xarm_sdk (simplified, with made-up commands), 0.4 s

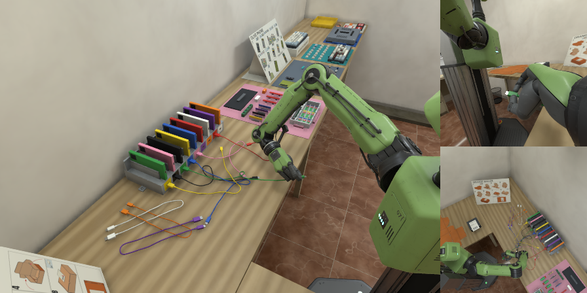R 267 -283 70, -70 38 -61, 14 90 40, 1, tips 18 36 106, 18 59 108, 7 45 63, -10 43 55. Base. Camera 486 433 789, 7 -77 -63, -100 -7 -2
arm.set_servo_cartesian([267.4, -282.5, 69.9, 146.4, -43.3, -164.5])
arm.set_gripper_position(12)
arm.move_thumb(17.8, 35.8, 105.9)
arm.move_index(18.3, 58.9, 107.6)
arm.move_middle(6.6, 45.5, 62.5)
arm.move_ring(-10.1, 43.3, 55.5)
base.move(0.0, 0.0, 0.0)

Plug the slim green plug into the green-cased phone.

arm.set_servo_cartesian([282.9, -296.0, 69.1, 149.1, -39.3, -165.5])
arm.set_gripper_position(0)
arm.move_thumb(18.2, 41.6, 103.3)
arm.move_index(19.3, 53.8, 104.6)
arm.move_middle(6.6, 45.4, 62.6)
arm.move_ring(-9.9, 44.0, 54.8)
base.move(0.1, 0.0, 0.0)
